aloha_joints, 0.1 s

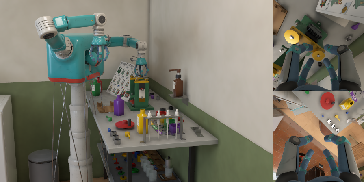R joints 105 99 -79 128 119 -96 113, 305 -352 418, -1 0 -100, 48 -88 0, 41, tips 0 -27 124, 27 0 123, 0 27 123, -27 0 123. L joints 45 83 -47 127 -93 87 168, 346 356 222, 0 0 -100, -41 91 0, 41, tips 0 27 123, 27 0 123, 0 -27 123, -27 0 123. Torso joints 590. Base. Camera 1047 -2142 646, -28 94 -21, 96 28 0
[0.788, 1.446, -0.824, 2.216, -1.627, 1.515, 2.938, 0.32, 0.000, 0.027, 0.123, 0.027, 0.000, 0.123, 0.000, -0.027, 0.123, -0.027, 0.000, 0.123, 1.832, 1.730, -1.381, 2.234, 2.083, -1.669, 1.969, 0.32, 0.000, -0.027, 0.124, 0.027, 0.000, 0.123, 0.000, 0.027, 0.123, -0.027, 0.000, 0.123, 0.590, 0.000, 0.000, 0.000]

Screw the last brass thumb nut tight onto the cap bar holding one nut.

[0.787, 1.445, -0.824, 2.216, -1.627, 1.515, 2.936, 0.28, 0.000, 0.023, 0.123, 0.023, 0.000, 0.123, 0.000, -0.022, 0.123, -0.022, 0.000, 0.123, 1.832, 1.730, -1.381, 2.234, 2.083, -1.669, 1.969, 0.32, 0.000, -0.028, 0.124, 0.026, 0.000, 0.124, 0.000, 0.027, 0.123, -0.027, 0.000, 0.123, 0.590, 0.000, 0.000, 0.000]
